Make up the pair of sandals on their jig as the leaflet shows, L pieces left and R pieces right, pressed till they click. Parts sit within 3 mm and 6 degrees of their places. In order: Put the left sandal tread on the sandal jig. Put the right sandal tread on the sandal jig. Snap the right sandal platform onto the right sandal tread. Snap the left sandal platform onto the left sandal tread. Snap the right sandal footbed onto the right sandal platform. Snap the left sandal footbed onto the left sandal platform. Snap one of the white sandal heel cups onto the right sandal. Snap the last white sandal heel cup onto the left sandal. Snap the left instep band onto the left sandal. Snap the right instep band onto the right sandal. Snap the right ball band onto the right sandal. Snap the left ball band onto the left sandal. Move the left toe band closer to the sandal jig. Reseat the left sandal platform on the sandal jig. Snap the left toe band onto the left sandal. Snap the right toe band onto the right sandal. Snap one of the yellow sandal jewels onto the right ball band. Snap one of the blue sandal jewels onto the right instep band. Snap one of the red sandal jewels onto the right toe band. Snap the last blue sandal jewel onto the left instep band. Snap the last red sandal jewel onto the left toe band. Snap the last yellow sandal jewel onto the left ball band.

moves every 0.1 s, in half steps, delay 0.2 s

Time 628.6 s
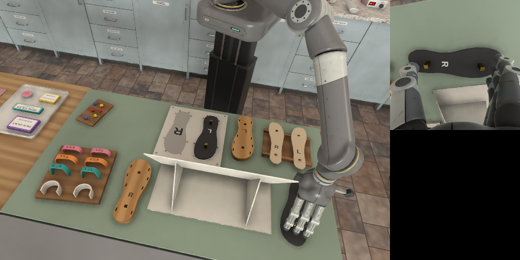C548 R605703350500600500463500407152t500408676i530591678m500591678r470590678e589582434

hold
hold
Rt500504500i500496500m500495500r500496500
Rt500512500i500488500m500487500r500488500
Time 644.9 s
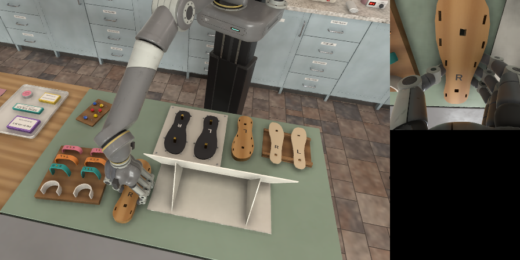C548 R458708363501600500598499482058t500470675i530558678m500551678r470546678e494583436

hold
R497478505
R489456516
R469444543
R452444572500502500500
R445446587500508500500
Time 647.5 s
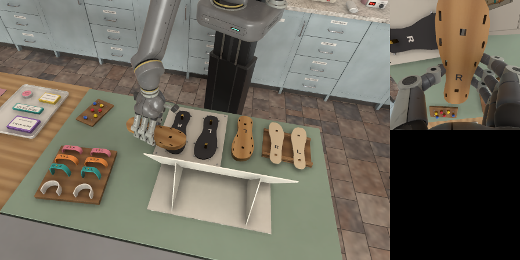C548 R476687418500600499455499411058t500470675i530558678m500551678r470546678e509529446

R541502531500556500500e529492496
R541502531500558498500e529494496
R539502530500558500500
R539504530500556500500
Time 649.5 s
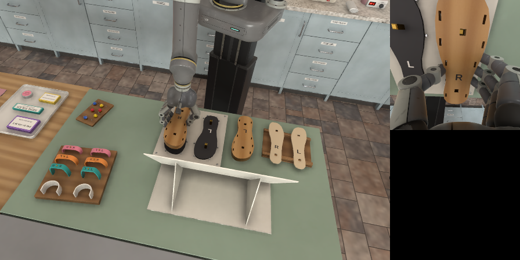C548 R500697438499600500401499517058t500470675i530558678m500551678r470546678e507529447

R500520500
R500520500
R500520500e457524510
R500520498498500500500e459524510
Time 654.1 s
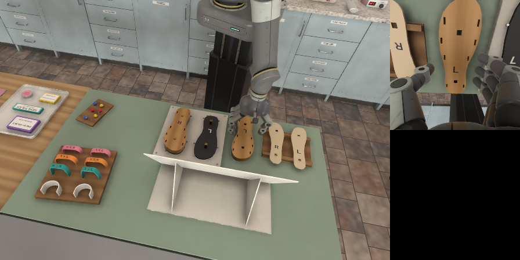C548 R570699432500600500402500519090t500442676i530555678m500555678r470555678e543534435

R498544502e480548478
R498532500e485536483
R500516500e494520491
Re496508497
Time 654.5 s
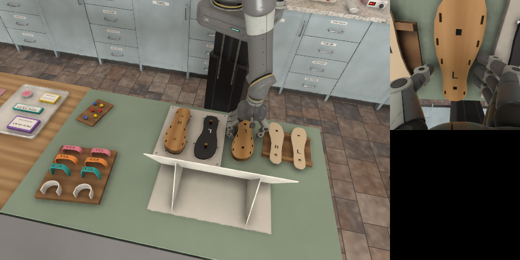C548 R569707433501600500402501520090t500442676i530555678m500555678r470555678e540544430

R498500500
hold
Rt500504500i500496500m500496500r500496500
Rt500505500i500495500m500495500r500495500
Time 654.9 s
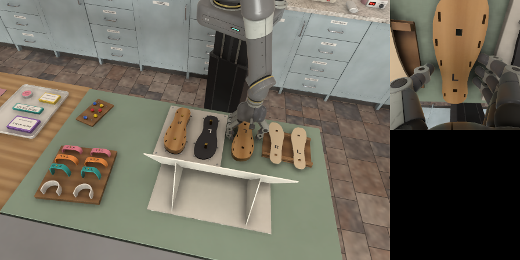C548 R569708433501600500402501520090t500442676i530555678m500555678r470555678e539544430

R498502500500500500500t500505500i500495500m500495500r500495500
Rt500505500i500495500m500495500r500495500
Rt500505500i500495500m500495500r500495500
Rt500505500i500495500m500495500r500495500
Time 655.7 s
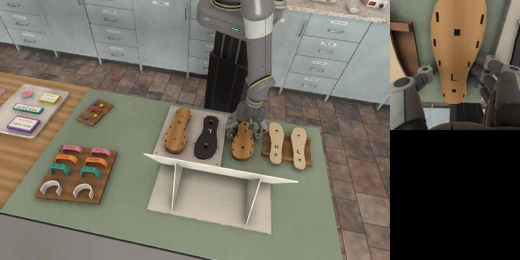C548 R569708433500600500402500520071t500452676i530549678m500546678r470547678e540544430

Rt500500499m500495500r500495500
Rt500499500m500495500r500495500
Rm500495500r500495500
Rm500495500r500495500
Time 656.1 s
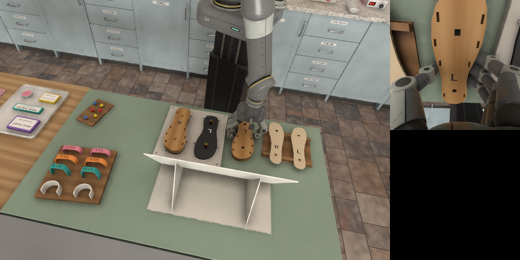C548 R569708433500600500402500520065t500453676i530549678m500542678r470542678e540544430

Rm500495500r500495500
Rm500500501r500495500
Rm500501500r500495500
Rt500501500m500499500r500501500
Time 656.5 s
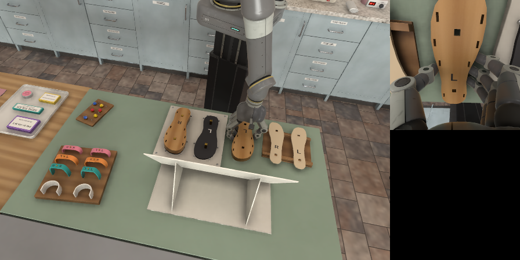C548 R569708433500600500402500520063t500453676i530549678m500539678r470538678e540544430

Rt500513498i500493500m500493499r500495499
Rt500526495i500487499m500486498r500489498
Rt500534490i500482497m500481496r500483496
Rt500532491i500482497
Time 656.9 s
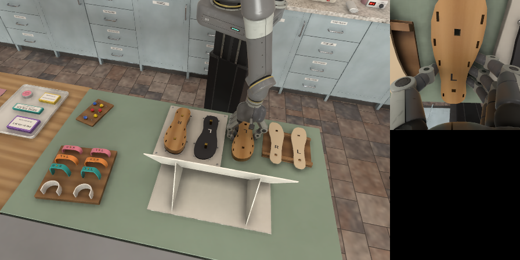C548 R569708433500600500402500520060t500456676i530548678m500538678r470537678e540544430

Rt500533490i500479497m500480495r500481495
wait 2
R493480503r500481496
R480458508
R447446518500498500500
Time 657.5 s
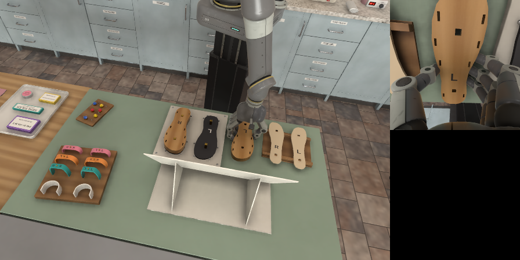C548 R568706433500600500402500520058t500457675i530548678m500538678r470536678e540542431

R417444528e441438541
R399448524e435442546
R391458514502498500500e452446545
R400476492e490464529
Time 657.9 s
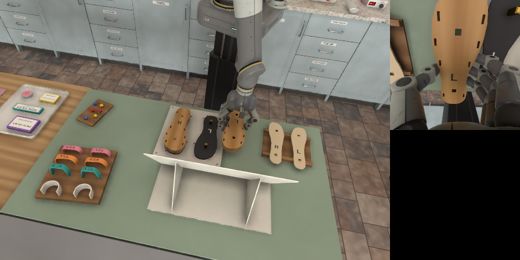C548 R552694438500600499402500519058t500457675i530548678m500538678r470536678e529529439

R412494470e535482507
R436508464e537504491
R463520474e510520484
R482518488e495518487
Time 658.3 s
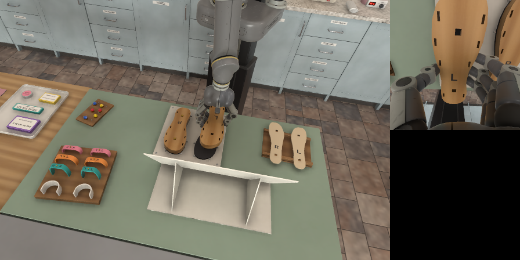C548 R533692433501600500402501518058t500457675i530548678m500538678r470536678e530524443

R493504494e495506497
Re498500502
Re498500502
Re500500502
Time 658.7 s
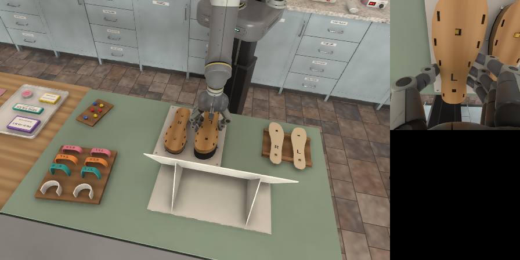C548 R530694432500600500402500518058t500457675i530548678m500538678r470536678e529527441

R500500500e500500500
Re500500500
hold
hold
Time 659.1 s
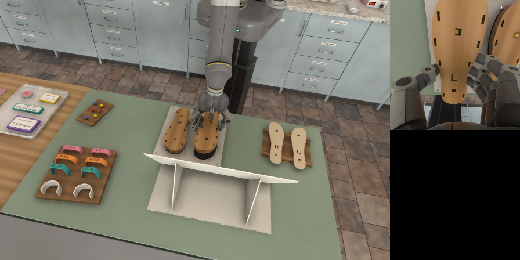C548 R530694432500600500402500518058t500457675i530548678m500538678r470536678e529527441

R500502500500500502500e484504501
R500508500e465510501
R500512500e464514499
R500512500498500500500e470514498
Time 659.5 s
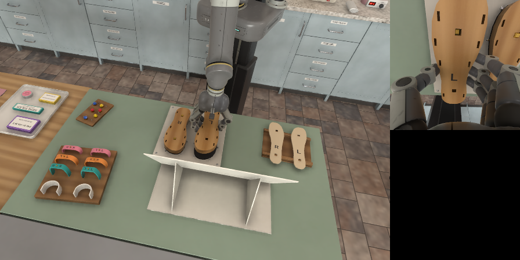C548 R530695432499600500402499518058t500457675i530548678m500538678r470536678e525528441

R500512498e472514498
R500514498e472518496
R498516500e472520496
R500520500e473524494
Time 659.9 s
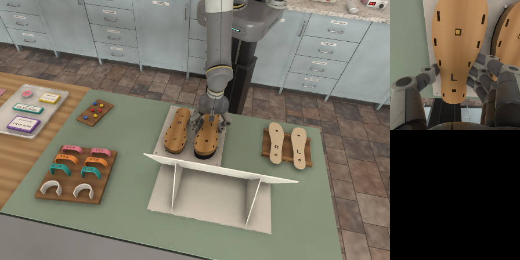C548 R530698432499600500402499518058t500457675i530548678m500538678r470536678e521531440

R502522500e475526493
R500520500e475526495
R500518500e476524495
R500520500
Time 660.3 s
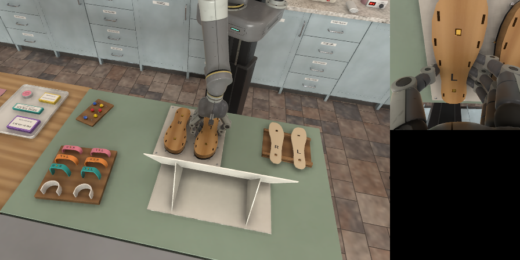C548 R530703432499600500402499518058t500457675i530548678m500538678r470536678e514537438

R500522500
hold
R500510498
R500502498
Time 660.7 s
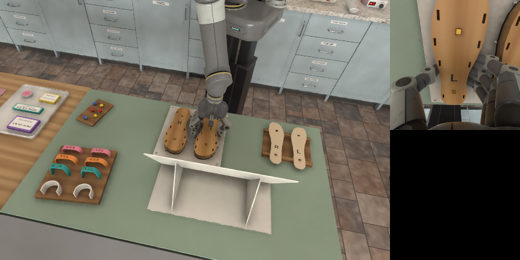C548 R530704432499600499402499518057t500457675i530547678m500538677r470536678e513538438

R500500498
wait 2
R500502498t500520496i500488499m500489498r500489498
Rt500503500i500498500m500498500r500498500
Rt500499500i500501500m500501500r500501500
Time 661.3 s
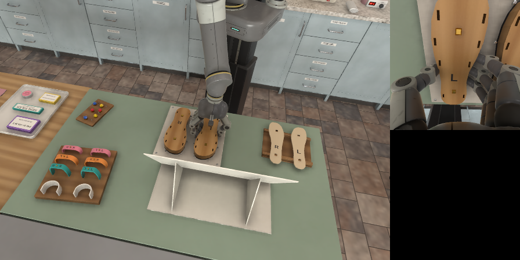C548 R530704432499600500402499518060t500456675i530548678m500538678r470537678e513538438

Rt500498500i500502500m500502500r500502500
Rt500497500i500503500m500503500r500503500
R500500500t500494500i500506500m500508500r500509500
Rt500493500i500506500m500510500r500511500
Rt500496500i500503500m500508500
Ri500498500m500503500
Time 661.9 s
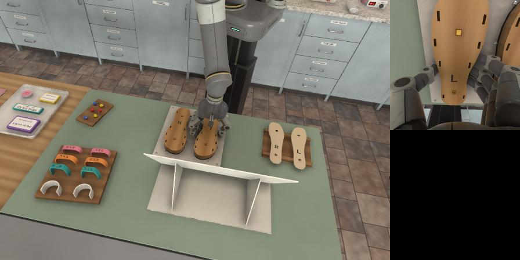C548 R530704431499600500402499518069t500451675i530553678m500544678r470543678e513538438

Ri500495500
Ri500495500
hold
R500492500i500498500
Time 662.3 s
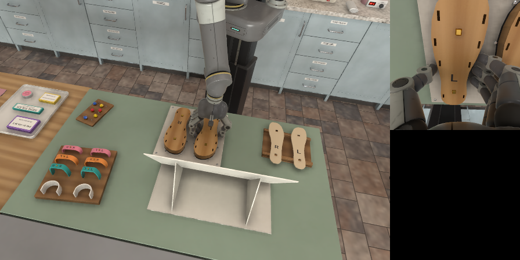C548 R530704431499600499402499518077t500449675i530553678m500549678r470549678e513538438

R500476500
R500464500
R500462500
R500472500
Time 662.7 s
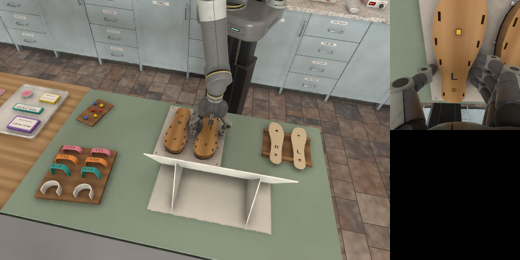C548 R530700431499600499402499518077t500449675i530550678m500549678r470549678e517533440

R500486500
hold
hold
hold
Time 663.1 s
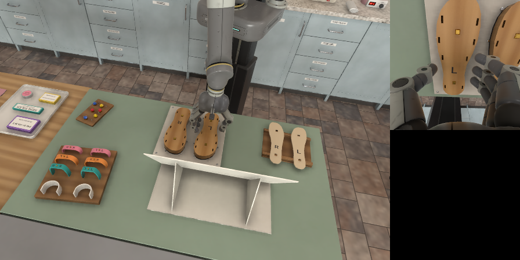C548 R530695431499600499402499518077t500449675i530550678m500549678r470549678e523528441

Rt500496502i500508501m500504502r500508501
Rt500483504i500531500m500516503r500532500
Rt500471503i500551494m500529502r500557490
Rt500467500i500555485m500531500r500555486
Rt500472496i500539483m500526497r500543480
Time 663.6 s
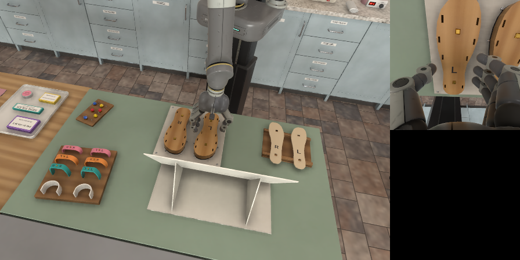C548 R530695432499600500402499518096t500440678i530568680m500559680r470569680e523528441

Rt500484497i500521488
Rt500492498i500511493
Ri500507495r500505496
Rt500501500i500506495m500498500r500506495
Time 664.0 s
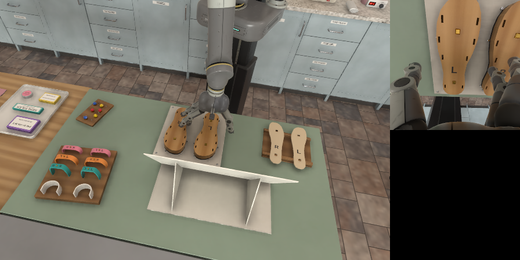C548 R530695432499600500402499518152t500409676i530617663m500589678r470619662e523528441

R500492500t500511500m500489500
R500480502t500512500m500488500
R500474502t500510499m500489499e597474504
R500466500t500508499m500489500e629474508
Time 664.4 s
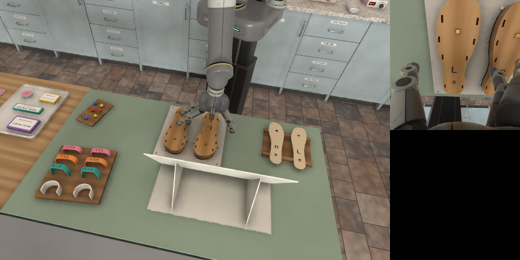C548 R530694431499600499402499518145t500414677i530624658m500583679r470623658e527526442

R504454493t500507499m500489500e616468522
R504450501t500506500m500488500e585466532
R504442503t500507500m500489500e569462541
R506424499t500508500m500488500e572452558
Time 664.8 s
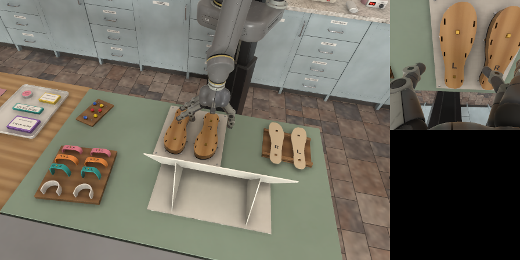C548 R531685431499600499402499518121t500424676i530624657m500569678r470624658e550519446

R513410499t500508500m500488500e574446575
R516406499t500508500m500488500
R521406498t500509500m500488497
R526406495t500509499m500488491
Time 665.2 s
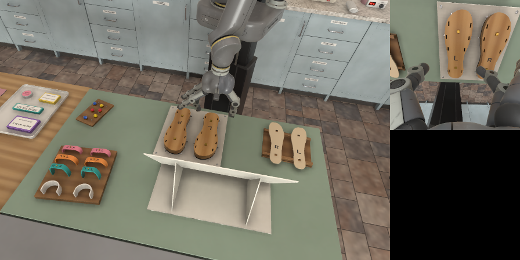C548 R533667431499600499402500518099t500432676i530624657m500554678r470624658e564506462

R534410493502502500500t500510499m500490489
R545414491t500510500m500495493
R555422489t500510500m500497493
R568434486t500511495m500498496
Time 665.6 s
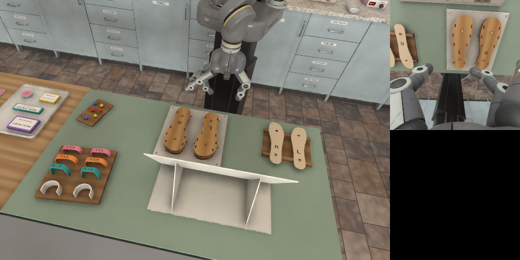C548 R540646430499600499402500520074t500442676i530624657m500539669r470624658e570496483

R581450484502500500500t500512490
R591466484502502500500t500511488
R595482483t500507499i500498502m500493498r500499500e511500515
R595498483t500497503i500501500m500501500r500501499e511504496
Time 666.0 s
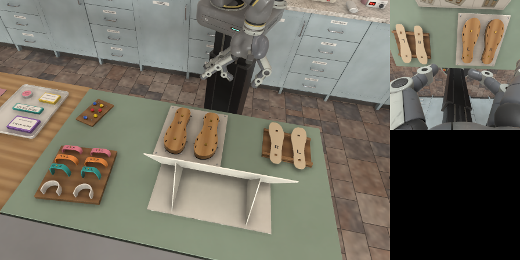C548 R555633428499600499402499520058t500456670i530624657m500537664r470624658e572493496

R592512482500502498500t500500498m500501500
R589528484t500504496i500499500m500498499r500503497
R584546487t500509496i500496504m500488496r500499501
R574562489498500498500t500500497i500501499m500501500r500503497
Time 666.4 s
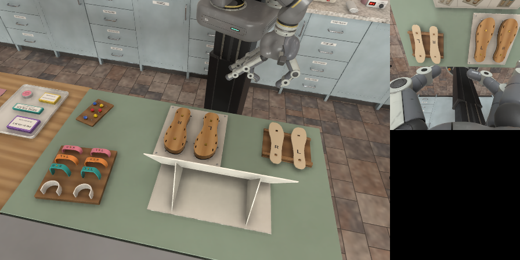C548 R576634424499600500402499522053t500459667i530625657m500536663r470622660e580496494

R561574490498502498500t500498497i500505496m500505502r500505496
R549582492i500504497
R538590494r500503497
R530594494
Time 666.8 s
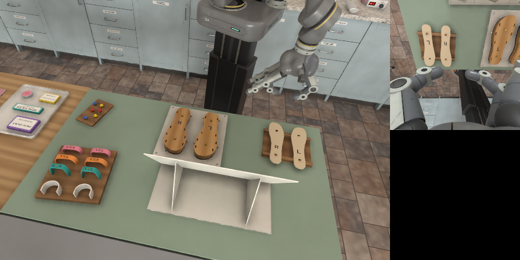C548 R590646422499600500403499523047t500463663i530623658m500533663r470622660e590504488

R522596494
R517598495
R513596497498500498500
R509596498
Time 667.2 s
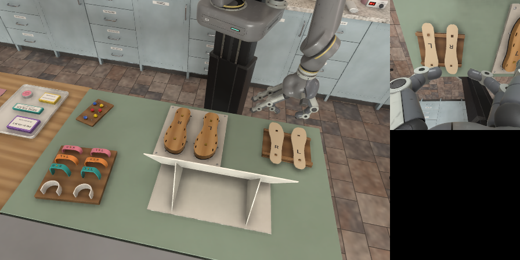C548 R598669420499600501403499523052t500461662i530625657m500536664r470625657e602520473

R506592499
R502584500
R500572498
R500554498
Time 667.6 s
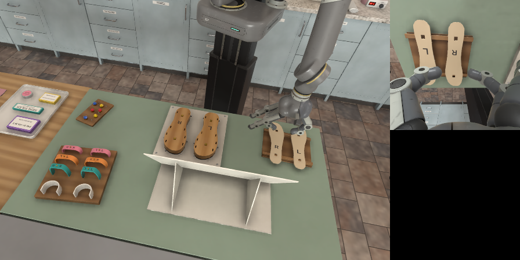C548 R601691420499600501403499523052t500461662i530625657m500536664r470625657e605534462

R498534500
R500514500
hold
hold
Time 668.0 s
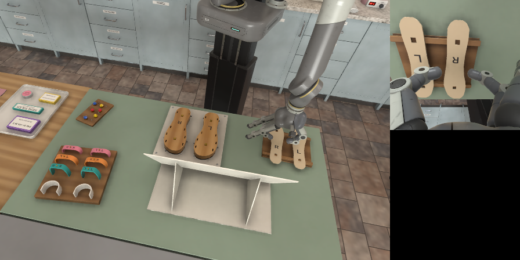C548 R601701420499600500403499523052t500461662i530625657m500536664r470625657e605540457

hold
R500518502500502498500
R500534502
R498536502
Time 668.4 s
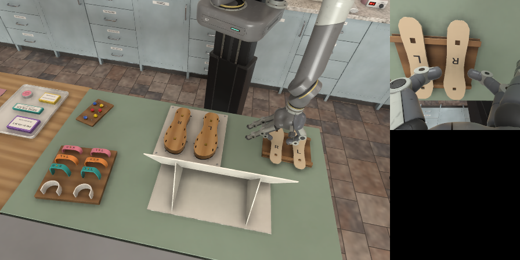C548 R601701420500600500403500523052t500461662i530625657m500536664r470625657e604541455

R500528500
R502514500498500500500
hold
hold
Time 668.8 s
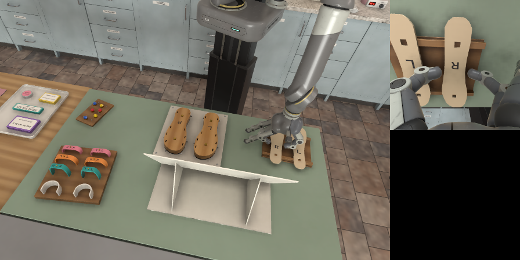C548 R601709420500600500403500524052t500461662i530625657m500536664r470625657e603546452

hold
Rt500505496m500496496
Rt500506496
Rm500496497
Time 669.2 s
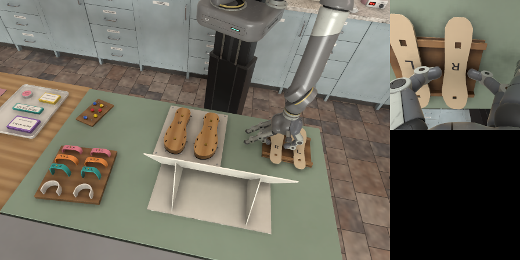C548 R601709420500600500403500524051t500462661i530625657m500536663r470625657e603546452

Rm500497499
Rm500495500
Rm500495500
Rt500496502m500495500
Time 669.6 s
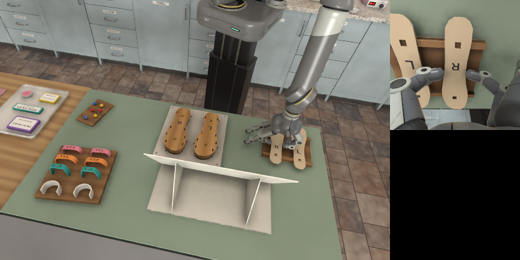C548 R601709420500600500403500524041t500467657i530625657m500531660r470625657e603546452

Rt500502500m500499499
Rt500504499i500498502m500497498r500498502
Rt500506498i500493506m500497498r500493506
Ri500493506r500493506
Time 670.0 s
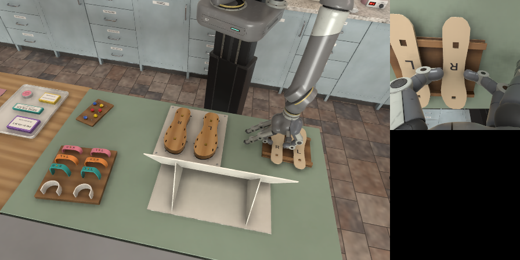C548 R601709420500600500403500524038t500466658i530624657m500528660r470625657e603546452

Ri500492506m500496499r500492506
Rt500504499i500493506r500493506
Ri500493505r500493505
hold
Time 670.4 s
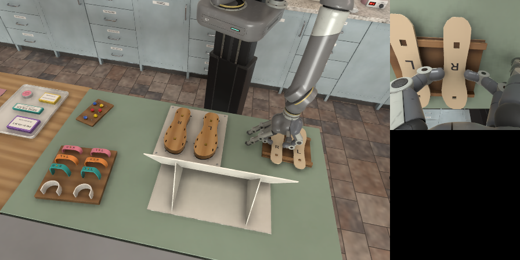C548 R601709420500600500403500524038t500467658i530616664m500528659r470616664e603546452

Ri500502498r500502498
Ri500502498r500502498
Ri500502499r500502499
Ri500502498r500502498
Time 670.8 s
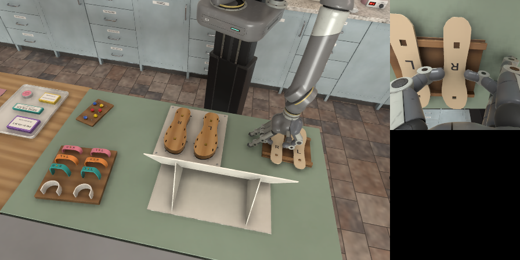C548 R601709420500600500403500524037t500467658i530608670m500528660r470608670e603546452

Ri500502499r500502499
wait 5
R494480499500496500500
R484460499500488500500
R462458496500470500500
